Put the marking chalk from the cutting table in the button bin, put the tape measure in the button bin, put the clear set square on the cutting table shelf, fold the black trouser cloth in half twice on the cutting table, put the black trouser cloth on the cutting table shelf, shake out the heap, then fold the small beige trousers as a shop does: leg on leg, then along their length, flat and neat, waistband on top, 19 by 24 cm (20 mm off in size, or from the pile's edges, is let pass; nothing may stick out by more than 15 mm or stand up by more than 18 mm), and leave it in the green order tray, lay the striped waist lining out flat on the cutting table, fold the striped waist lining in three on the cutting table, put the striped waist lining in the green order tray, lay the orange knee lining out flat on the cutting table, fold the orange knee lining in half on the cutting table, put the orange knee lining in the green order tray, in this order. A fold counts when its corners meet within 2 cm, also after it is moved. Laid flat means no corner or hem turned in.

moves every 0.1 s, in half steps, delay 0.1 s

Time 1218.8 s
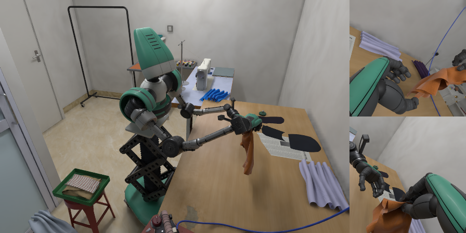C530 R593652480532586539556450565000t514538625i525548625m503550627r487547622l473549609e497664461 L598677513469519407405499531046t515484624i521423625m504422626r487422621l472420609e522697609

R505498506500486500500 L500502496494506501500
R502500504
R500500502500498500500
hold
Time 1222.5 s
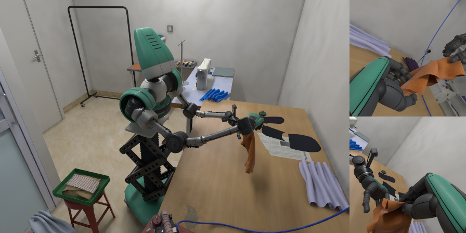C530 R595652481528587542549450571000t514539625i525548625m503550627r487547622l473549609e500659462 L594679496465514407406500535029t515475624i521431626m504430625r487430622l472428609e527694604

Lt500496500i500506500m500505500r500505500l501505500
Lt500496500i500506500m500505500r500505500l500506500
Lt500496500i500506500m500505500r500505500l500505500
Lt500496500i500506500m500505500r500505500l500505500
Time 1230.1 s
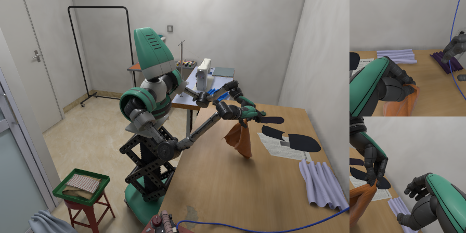C530 R590641476543588521579453539044t515517624i521576625m504576626r487576622l472578610e490667456 L597651503483571431403500524000t515458625i523450626m504452626r487453622l472451610e549671602

hold
hold
R495498488506504503500 L500498502504502496500
R490498477513506505500 L500494504507502493500
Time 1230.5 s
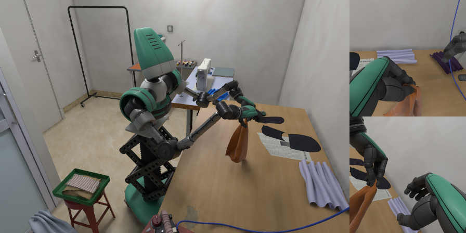C530 R590641476543588521579453539044t515517624i521576625m504576626r487577622l472578610e490667456 L597651503483571431403500524000t515458625i523450626m504452626r487453622l472451610e549671602

R486498463521510506500 L500490504511502489500
R483498456527512509500 L498488504512502485500
R481498450531512511500 L499486506514502482500
R481500450531514509500 L501486508514500484500
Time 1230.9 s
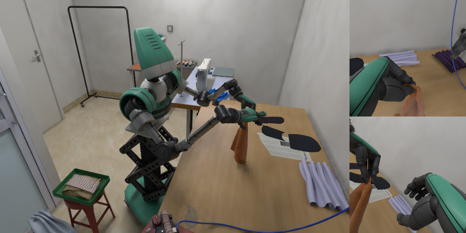C530 R587640470540586530584452526044t515517624i521576625m504576626r487577622l472578610e488668454 L597650504488576437403506525000t515458625i523450626m504452626r487453622l472451610e551669602

R481504452529514509500 L501488506514500484500
R481510458529514509500 L501486506514502484500
R482524466529514511500 L499488506514502484500
R483540472529512511500 L500488504512502483500
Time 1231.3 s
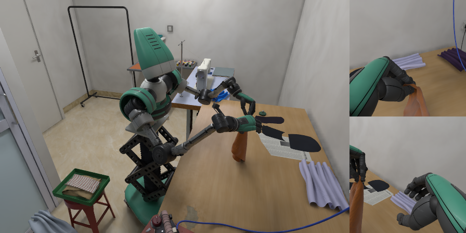C530 R583641460539580545588454507044t515517624i521576625m504576626r487577622l472578610e484670453 L597648505497584445405515527000t515458625i523450626m504452626r487453622l472451610e553665602

R483550476529512509500 L498490502514502482500
R484552478529514509500 L498488504514502484500
R484550478529514509500 L498488504514502484500
R484550480529514511500 L500490504514502484500
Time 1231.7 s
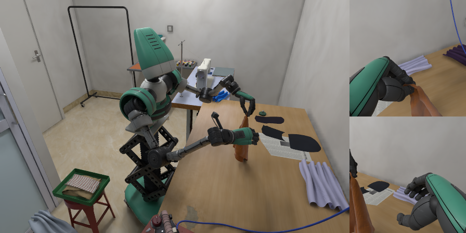C530 R580651455538571558591461488044t515517624i521576625m504576626r487577622l472578610e478678454 L598645507507588454408523530000t515458625i523450626m504452625r487453622l472451610e554662602

R484550484529514511500 L498490504514502484500
R487550491529514509500 L498490502514502484500
R490550503531512509500 L498488502512502483500e507480505
R496552515531512509500 L498490502512504483500
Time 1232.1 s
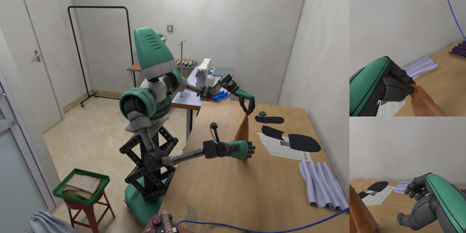C530 R577661452541560569591472471044t515517624i521576625m504576626r487577622l472578610e471685458 L598643508517591463411531534000t515458625i523450626m504452625r487453622l472451610e556658602

R496552519529514511500 L498490502514502484500
R496552521529514511500 L498492500514502484500
R496550519529514509500 L498490500514502484500
R496550517529512509500 L498490500514502484500
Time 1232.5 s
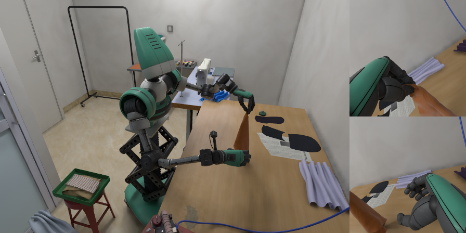C530 R576671456544546577589486457044t515517624i521576625m504576626r487577622l472578610e466692465 L598642508528592472416538539000t515458625i523450626m504452625r487453622l472451610e557655602

R496540515523510508500 L498492500511502487500
R497528512517508506500 L498494500507502489500
R499514508508504503500
hold
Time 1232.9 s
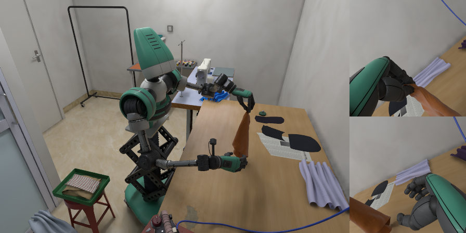C530 R575680459548535580586499449044t515517624i521576625m504576626r487577622l472578610e462696471 L598640509537591479421542544000t515458624i523450626m504452625r487453622l472451610e557653602

hold
hold
hold
hold
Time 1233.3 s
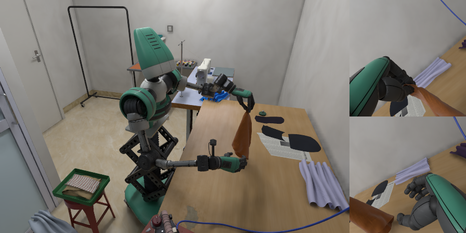C530 R575680459548534580586500448044t515517624i521576625m504576626r487577622l472578610e462697472 L598640509537590479421543544000t515458624i523450626m504452625r487453622l472451610e557653602

R500500500
hold
hold
hold
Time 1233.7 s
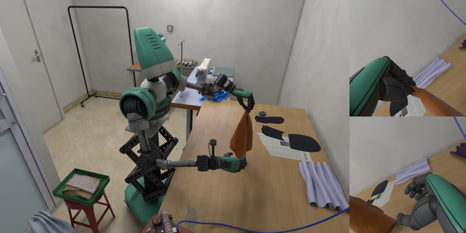C530 R575680459548534580586500448044t515517624i521576625m504576626r487577622l472578610e462697472 L598640509537590479421543544000t515458624i523450626m504452625r487453622l472451610e557653602

hold
hold
hold
hold
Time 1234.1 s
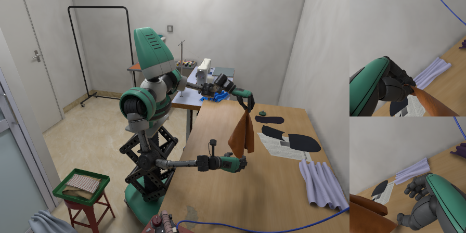C530 R575680459548534580586500448044t515517624i521576625m504576626r487577622l472578610e462697472 L598640509537590479421543544000t515458624i523450626m504452625r487453622l472451610e557653602

hold
hold
hold
hold
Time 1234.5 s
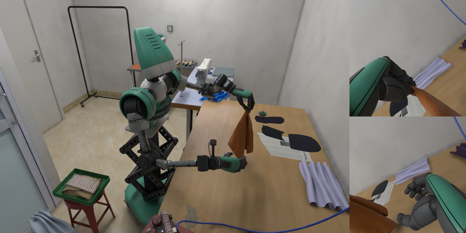C530 R575680459548534580586500448044t515517624i521576625m504576626r487577622l472578610e462697472 L598640509537590479421543544000t515458624i523450626m504452625r487453622l472451610e557653602

hold
hold
hold
hold
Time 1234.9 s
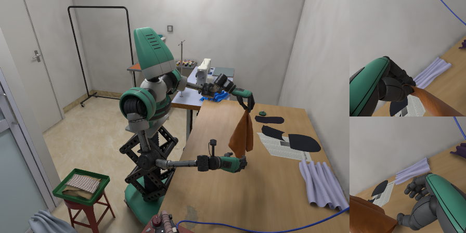C530 R575680459548534580586500448044t515517624i521576625m504576626r487577622l472578610e462697472 L598640509537590479421543544000t515458624i523450626m504452625r487453622l472451610e557653602

hold
hold
hold
hold
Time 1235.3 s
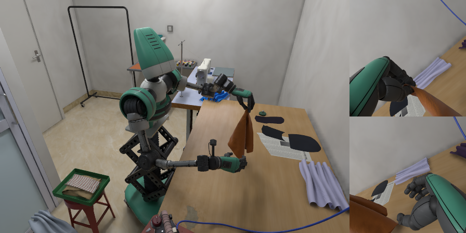C530 R575680459548534580586500448044t515517624i521576625m504576626r487577622l472578610e462697472 L598640509537590479421543544000t515458624i523450626m504452625r487453622l472451610e557653602

hold
hold
hold
hold
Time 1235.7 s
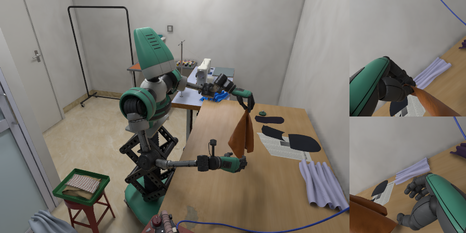C530 R575680459548534580586500448044t515517624i521576625m504576626r487577622l472578610e462697472 L598640509537590479421543544000t515458624i523450626m504452625r487453622l472451610e557653602

hold
hold
hold
hold
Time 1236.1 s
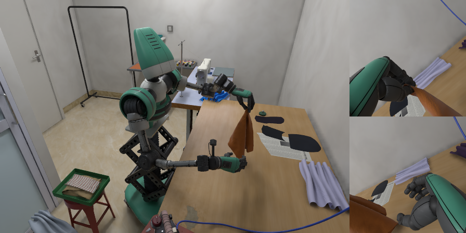C530 R575680459548534580586500448044t515517624i521576625m504576626r487577622l472578610e462697472 L598640509537590479421543544000t515458624i523450626m504452625r487453622l472451610e557653602

hold
hold
hold
hold
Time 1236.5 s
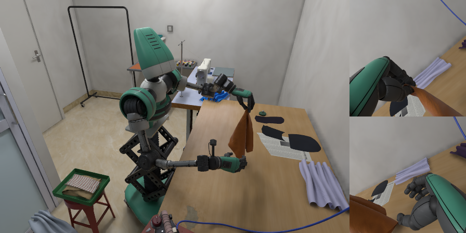C530 R575680459548534580586500448044t515517624i521576625m504576626r487577622l472578610e462697472 L598640509537590479421543544000t515458624i523450626m504452625r487453622l472451610e557653602

hold
hold
hold
hold
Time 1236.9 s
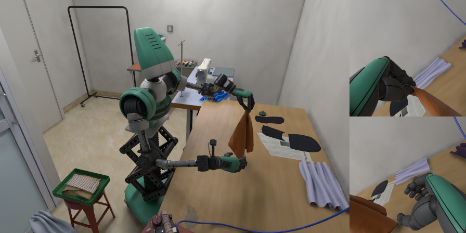C530 R575680459548534580586500448044t515517624i521576625m504576626r487577622l472578610e462697472 L598640509537590479421543544000t515458624i523450626m504452625r487453622l472451610e557653602

hold
hold
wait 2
R500500502500498500500 L496498502502506500500
R500500504502496500500 L490498503502512500500
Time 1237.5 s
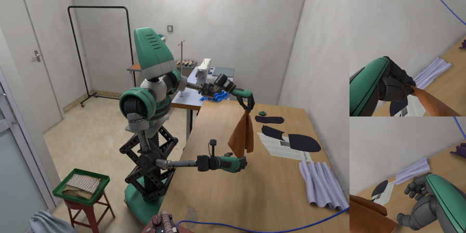C530 R575680459548534580586500448044t515517624i521576625m504576626r487577622l472578610e462697472 L598640509537590479421543544000t515458624i523450626m504452625r487453622l472451610e557653602

R499500506502494500500 L486498505502518502500
R499500506502490500500 L483498506502524502500
R499500506502490498500 L481496506500528502500
R501500508502490498500 L481496506500528502500
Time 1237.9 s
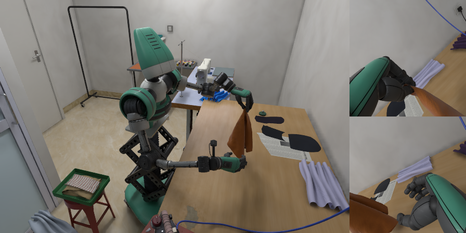C530 R575681460545533583588501453044t515517624i521576625m504576626r487577622l472578610e463696471 L596640509534591476427541554000t515458624i523450626m504452625r487453622l472451610e557653605

R499502508500490500500 L481498506502528504500
R499502508500490500500 L482496504502528504500
R499502506502490500500 L482496504502528502500
R501500508502490500500 L480498504502528502500
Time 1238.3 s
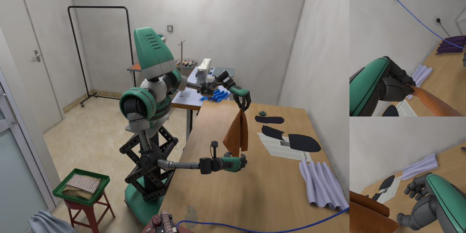C530 R575681462539532586591500459044t515517624i521576625m504576626r487577622l472578610e465695470 L591639510527592471439539569000t515458624i523450626m504451626r487453622l472451610e557654610

R501502508502490500500 L481498506502528502500
R499502508502490498500 L483498506502528502500
R499500506502490498500 L483498506502528502500
R501500506502490500500 L480496504502528502500
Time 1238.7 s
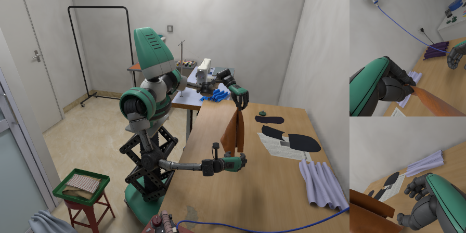C530 R575681464532531590594500466044t515517624i521576625m504576626r487577622l472578610e467694470 L587639511519593468454537581000t515458624i523450626m504451626r487453622l472451610e556655613

R501502508502490500500 L480496504502528502500
R499502508502492500500 L482498504502528502500
R499500508500490500500 L482498504502528502500
R499502508500490500500 L480498504504528502500
